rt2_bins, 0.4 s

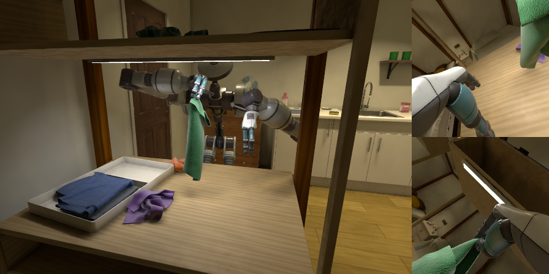R 764 15 1276, 82 -5 -57, 54 39 74, 0, tips 19 45 152, 30 64 155, 6 63 155. L 683 250 1032, 0 0 -100, -100 -8 0, 118, tips 21 11 153, 30 -127 154, 6 -128 154. Base. Camera 1790 268 1383, -94 -19 -27, -20 98 0

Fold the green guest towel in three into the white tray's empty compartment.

0 128 128 128 128 128 128 255 128 128 128 128 128 128 128 128 128 128 128 128 128 128 128 3 128 128 128 128 128 128 128 128 128 128 128 128
